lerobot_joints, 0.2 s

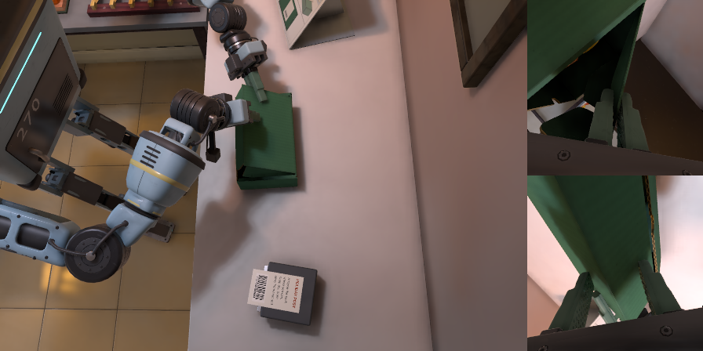R joints 93 7 -79 88 64 -71 150, 506 113 141, 22 41 -89, -91 -24 -34, 50. L joints 66 63 -71 110 112 -8 74, 523 182 126, 57 -75 -32, 60 12 79, 7. Torso joints 455. Base. Camera 736 -255 1005, -16 27 -95, 96 27 -9
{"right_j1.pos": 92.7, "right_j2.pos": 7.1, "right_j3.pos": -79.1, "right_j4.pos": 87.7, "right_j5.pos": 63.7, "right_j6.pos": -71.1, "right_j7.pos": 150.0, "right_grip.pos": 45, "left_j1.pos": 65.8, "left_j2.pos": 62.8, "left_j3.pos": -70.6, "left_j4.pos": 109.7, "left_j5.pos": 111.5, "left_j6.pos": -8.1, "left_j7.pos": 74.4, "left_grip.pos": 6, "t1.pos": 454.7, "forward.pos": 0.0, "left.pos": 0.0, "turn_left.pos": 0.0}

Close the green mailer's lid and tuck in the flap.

{"right_j1.pos": 92.9, "right_j2.pos": 7.1, "right_j3.pos": -80.0, "right_j4.pos": 87.0, "right_j5.pos": 63.8, "right_j6.pos": -70.0, "right_j7.pos": 150.2, "right_grip.pos": 44, "left_j1.pos": 63.9, "left_j2.pos": 62.3, "left_j3.pos": -68.2, "left_j4.pos": 109.6, "left_j5.pos": 113.6, "left_j6.pos": -9.8, "left_j7.pos": 72.6, "left_grip.pos": 0, "t1.pos": 455.5, "forward.pos": -0.1, "left.pos": 0.0, "turn_left.pos": 0.0}
